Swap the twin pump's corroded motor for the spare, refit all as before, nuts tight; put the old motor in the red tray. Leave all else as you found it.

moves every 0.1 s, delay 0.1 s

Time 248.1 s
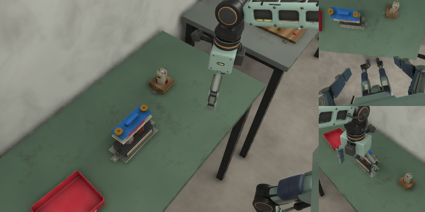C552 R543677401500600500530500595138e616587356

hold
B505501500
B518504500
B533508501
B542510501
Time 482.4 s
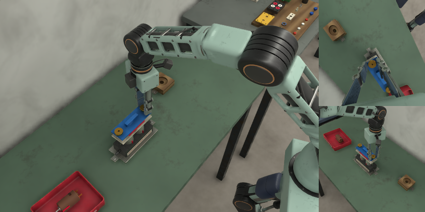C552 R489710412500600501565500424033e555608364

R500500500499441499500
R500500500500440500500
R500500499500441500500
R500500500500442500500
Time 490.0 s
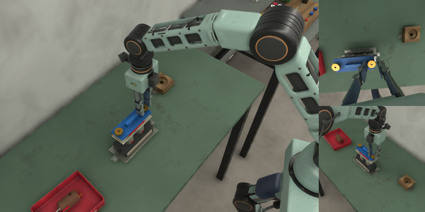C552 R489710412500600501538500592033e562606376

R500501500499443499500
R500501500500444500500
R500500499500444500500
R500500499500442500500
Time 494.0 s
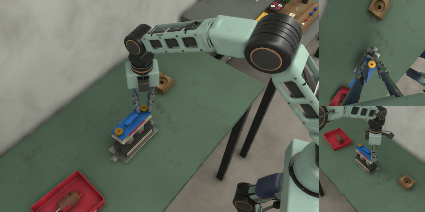C552 R489710412499600500600501504025e558606370

R500499501501558499500
R500499501500558500500
R500499501500558500500
R500499501500559500500
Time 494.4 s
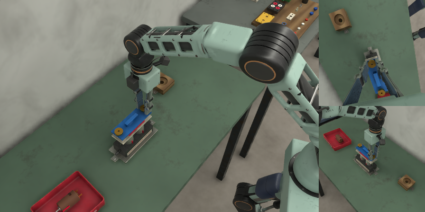C552 R489711412500600500568500427025e555608364

R500499501501560500500
R500499501501556500500
R498498501501536500500
hold
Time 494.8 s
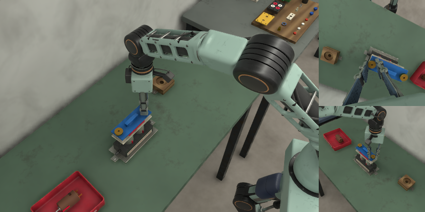C552 R489711412500600500491500400025e552610359

hold
hold
R500498501500502501510
R500498501500502501507
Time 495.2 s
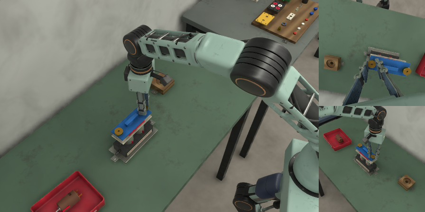C552 R489711412501600500481500402025e551611358

hold
hold
R500497499
R501489500
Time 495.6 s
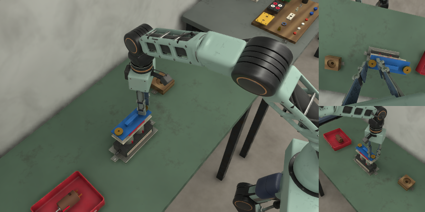C552 R489710412500600500479500402032e551610358

R498483497500490500500
R493482491500473499500
R489486486500458499500
R486491484500450500500
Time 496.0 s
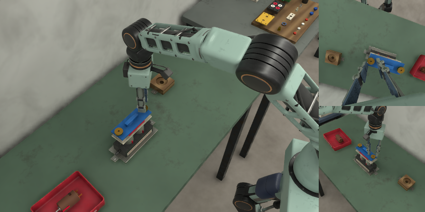C552 R488704411500600500497500400032e553609358

R486495483500446500500
R486497482500446500500
R486499482500446500500
R485499483500446500500
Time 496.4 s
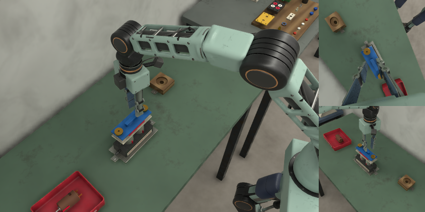C552 R482701403500600500569500428032e555608360

R485500483499446500500
R485500482499445500500
R486501483500446500500
R487502482500446500500
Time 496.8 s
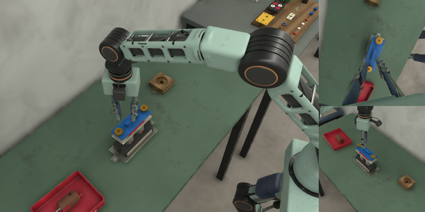C552 R475701395500600500600500502032e554609362

R488505485500454500500
R492508490500468500500
R495507495500483500500
R498504498499493500500
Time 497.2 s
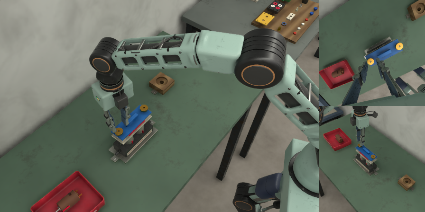C552 R471703389500600501577500564032e552611364

hold
R501500500500500500500
hold
R500500500
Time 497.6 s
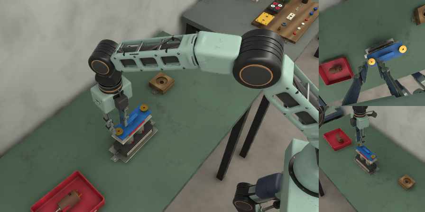C552 R470704389500600500572500569032e551611364

hold
hold
R500506499
R500511499
R499514499
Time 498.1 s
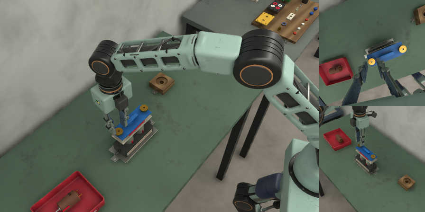C552 R470705388500600500572500569032e551611364

R500512500
R500507500
R500502500
hold
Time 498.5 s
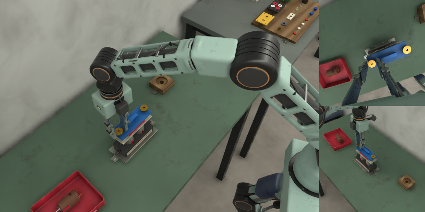C552 R470710388500600500572500569032e550613364

R500500500500500500486
hold
hold
hold
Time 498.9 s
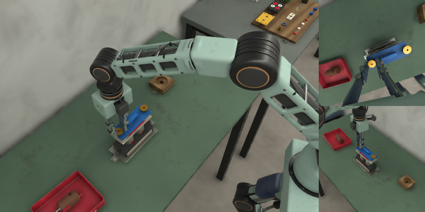C552 R470710388500600500572500569026e550613364

hold
hold
R500500500500500500490
hold
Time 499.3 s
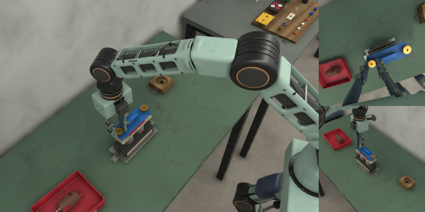C552 R470710388500600500572500569025e550613364

hold
hold
hold
R500500500500522500500
R500500500500543500500
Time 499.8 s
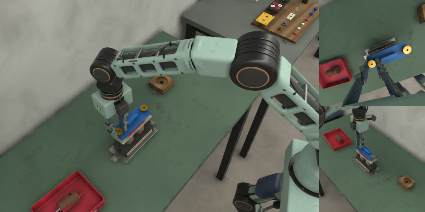C552 R470710388500600500575500566025e550613364

R500500500500552500500
R500500500500553500500
R500500500501555500500
R500500500501554500500e496503484
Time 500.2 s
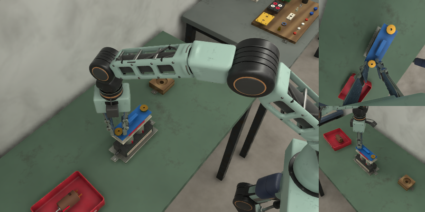C552 R470710388500600500600500497025e549614360

R500500500500554501500
R500500500500554501490
R500500501501554500500
R500500501501554499500
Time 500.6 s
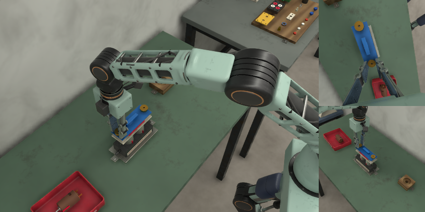C552 R470710388500600500568500427026e547615354

R500500500500553500500
R500500500500549501500
R500500500500533500500
R500500500
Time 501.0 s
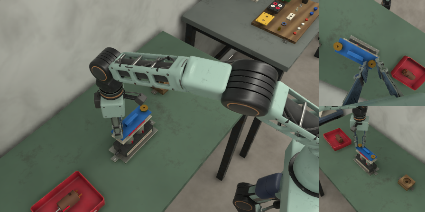C552 R470710388500600500503500400026e545617350

hold
hold
R500500500500501500510
R500500500500501500508
hold
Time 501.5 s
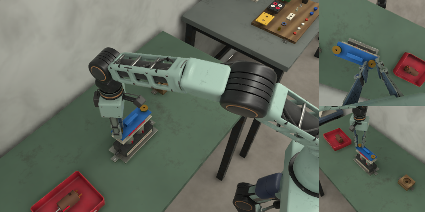C552 R470710388500600500498500400026e545617349

hold
R500496500
R500488500
R502476500500496501500
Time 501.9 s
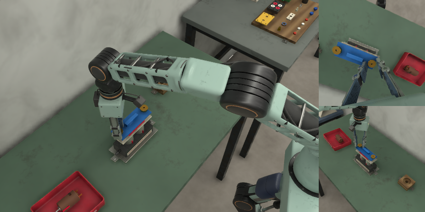C552 R470709388501600500497500400033e545617349

R505463499500491500500
R512456496500479500537
R520458494500464500500
R527463493500453499500
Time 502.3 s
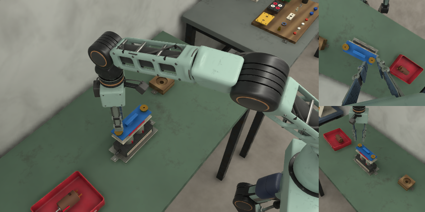C552 R472695388500600500514500401033e551611350

R529468492500449499500
R525474493500455499500
R518481495500468499500
R510490497499481499500
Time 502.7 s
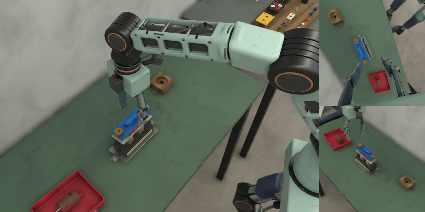C552 R484680385499600501575501434070e565599351

R504496499499492499500
hold
R499501500500500500500
R499501500
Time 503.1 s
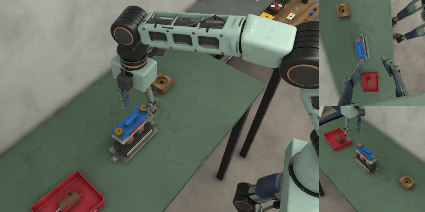C552 R487677384500600500586500448070e568597352

hold
hold
hold
hold
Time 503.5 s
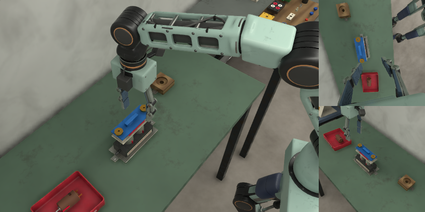C552 R487678384500600500586500448070e568597352

hold
hold
hold
hold
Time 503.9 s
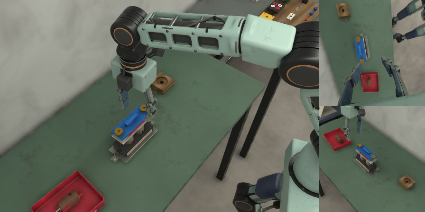C552 R487678384500600500585500448070e568597352

done
